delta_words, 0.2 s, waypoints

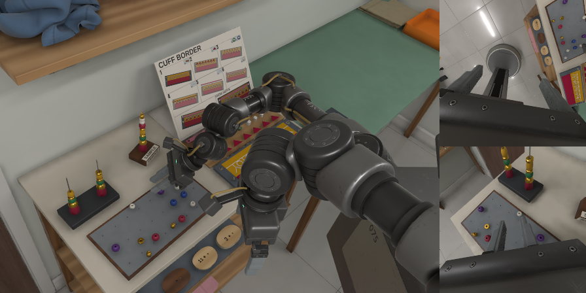R -78 922 695, -69 71 -13, -18 1 98, 27. L 121 614 360, 0 100 0, -9 0 100, 110. Base. Camera 1060, 9 73 68, 99 -12 0

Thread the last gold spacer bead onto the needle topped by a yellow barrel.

R left 25 down 70 near 110 cw 6 L near 1 B500500500
